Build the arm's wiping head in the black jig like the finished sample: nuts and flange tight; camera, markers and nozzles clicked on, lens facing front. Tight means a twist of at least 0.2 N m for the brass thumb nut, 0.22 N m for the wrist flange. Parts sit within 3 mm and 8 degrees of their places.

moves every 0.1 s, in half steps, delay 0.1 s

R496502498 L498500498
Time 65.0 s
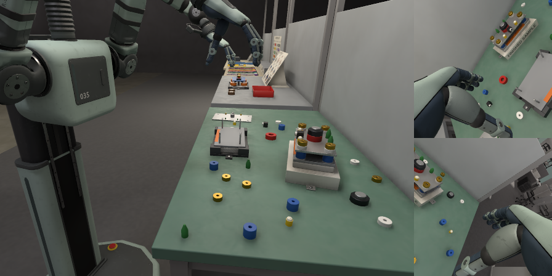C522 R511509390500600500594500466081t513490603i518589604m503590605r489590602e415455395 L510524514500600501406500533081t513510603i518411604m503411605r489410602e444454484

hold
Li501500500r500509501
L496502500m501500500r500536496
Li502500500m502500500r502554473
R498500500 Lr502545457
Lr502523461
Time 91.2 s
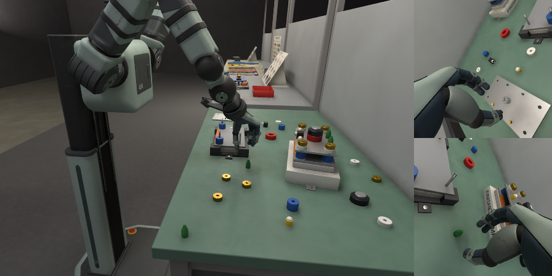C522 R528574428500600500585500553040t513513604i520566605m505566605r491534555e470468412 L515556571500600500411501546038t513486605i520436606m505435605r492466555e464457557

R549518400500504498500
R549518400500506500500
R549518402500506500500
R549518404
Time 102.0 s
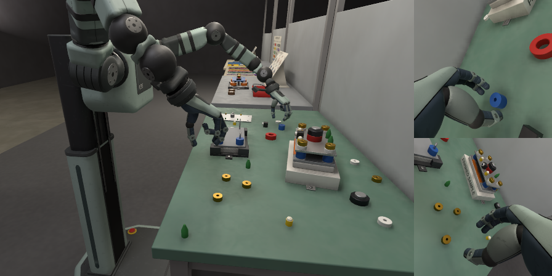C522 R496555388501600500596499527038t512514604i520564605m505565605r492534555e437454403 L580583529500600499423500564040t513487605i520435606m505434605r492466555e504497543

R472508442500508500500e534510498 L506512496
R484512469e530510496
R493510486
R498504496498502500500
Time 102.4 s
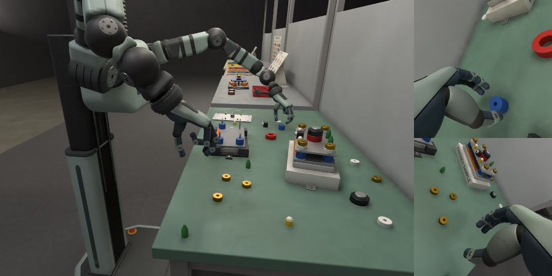C522 R491556377501600501597499523038t512514604i520564605m505565605r492534555e442456402 L582585527500600499425500566040t513487605i520435606m505434605r492466555e506503543

hold
hold
hold
R498502502
R498502504
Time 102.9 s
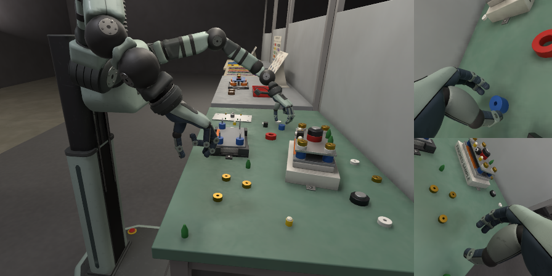C522 R491556377500600500597500522038t512514604i520564605m505565605r492534555e443456402 L582585527500600499425501566040t513487605i520435606m505434605r492466555e506503543

hold
hold
hold
L500510502
L500520504
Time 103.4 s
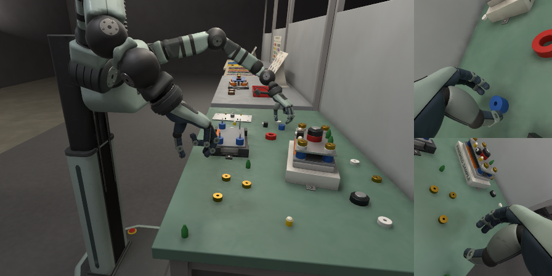C522 R491556377500600500597500522038t512514604i520564605m505565605r492534555e443456402 L582585527500600499425501566040t513487605i520435606m505434605r492466555e506503543

L500528504
L500528504t500498500i500502500m500502500
L498524502t500494500i500506500m500505500
L498516502t500491500m500508500
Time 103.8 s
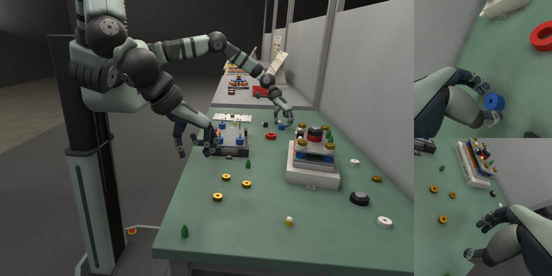C522 R492556377500600500597500522038t512514604i520564605m505565605r492534555e443456402 L583590528500600499425500566039t513487605i520435606m505435605r492466555e507507544

L498508500t500495500i500506500m500505500
Lt500495500i500506500m500505500
Lt500500499i500501500m500501500
Lt500494499i500503499m500503499
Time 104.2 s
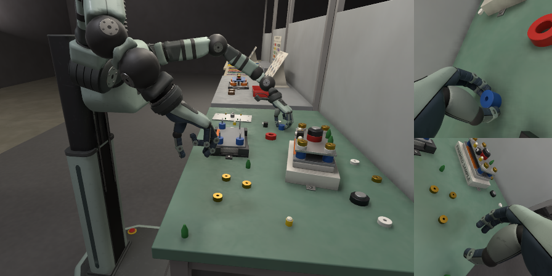C522 R491556377500600500597500522038t512514604i520564605m505565605r492534555e443456402 L583592528500600499425501566026t513480605i520442606m505442605r492466555e507509544

Lt501490498i499505499m500504499r500500498
Lt500494499i499504499m500502499
Lt501494499i499504499m500503499r500500497
Lt501493498i499505499
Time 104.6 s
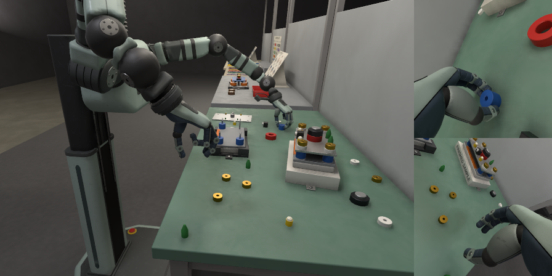C522 R492556377500600500597500522038t512514604i520564605m505565605r492534555e443456402 L583592528500600499425501566022t513478604i520443606m505443605r492466554e507509544

L496500500t501491498m500504499r500500498
Lt501490498i499506499m500505499r500500498
Lr500500498
Lr500500498
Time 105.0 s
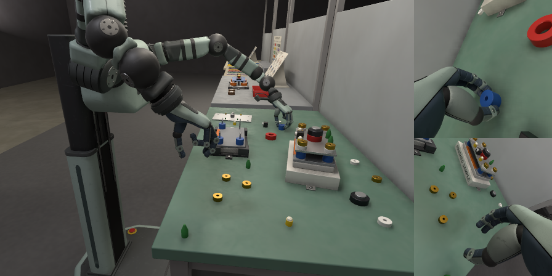C522 R491556377500600500597500522038t512514604i520564605m505565605r492534555e443456402 L583592528500600499425501566022t513478604i520443606m505444605r492466551e507508544

hold
Lr500499498
L492486499
L481460493
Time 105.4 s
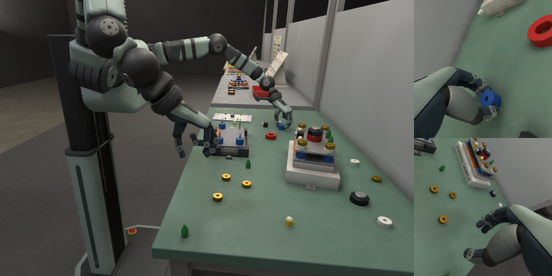C522 R492556377500600500597500522038t512514604i520564605m505565605r492534555e443456402 L583592528500600499425501566021t513478604i520443606m505444605r492466549e507508544

L461444481
L436444468t500491498m500503499r500499499
L419452460t500492498i500505499
L413458456500502502500t500491498m500504499r500499499
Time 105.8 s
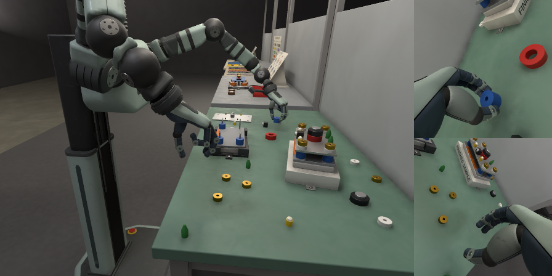C522 R491556377500600500597500522038t512514604i520564605m505565605r492534555e443456402 L573581524501600499425501566021t513478604i520444606m505444605r492465548e503494540

L411464456t501489497i500506498r500499499
L409466456i499506498m499505498
L409468456
L407468456
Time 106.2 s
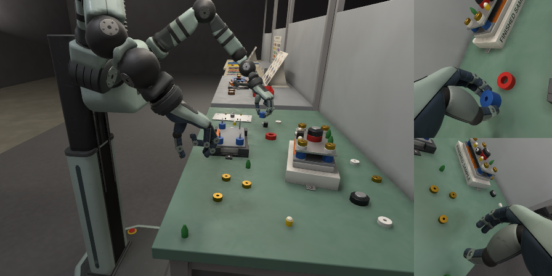C522 R492556377500600500597500522038t512514604i520564605m505565605r492534555e443456402 L555573514500600500425500566021t512478604i520444605m505444605r491464547e494477531

L409472456t501487497i499507498m500505498
L413476458m500506498
L428486467
L448500478
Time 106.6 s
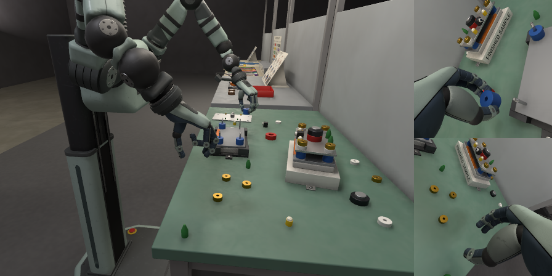C522 R491556377500600500597500522038t512514604i520564605m505565605r492534555e443456402 L537567506500600500425500566021t512478604i520444605m505445605r491464547e482466522

L471508488
L488508497
hold
L498502502
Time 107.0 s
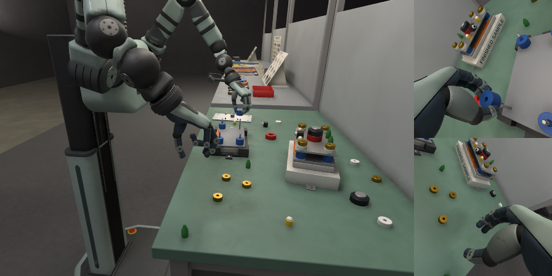C522 R492556377500600500597500522038t512514604i520564605m505565605r492534555e443456402 L531568503500600500425500566021t512478604i520444605m505445605r491464547e478464519

hold
L500504502t501488497i499506499m500505499
L502514506
L505518508
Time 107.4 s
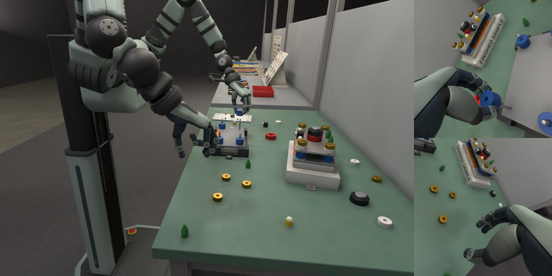C522 R491556377500600500597500522038t512514604i520564605m505565605r492534555e443456402 L531569503500600500425500566021t512478604i520444605m505444605r491464547e478464519

L502518506t501490497m500505498
L500516504t501491498i499505499m500504498
L498518502t501492498
L496516500m500503499
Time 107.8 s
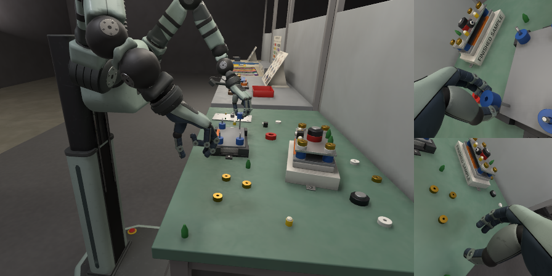C522 R492556377500600500597500522038t512514604i520564605m505565605r492534555e443456402 L532572504500600499425500566021t512478604i520444606m505445605r491464547e481466520

Lt501493499i499504499
L498504502t501492498i499505499
hold
hold
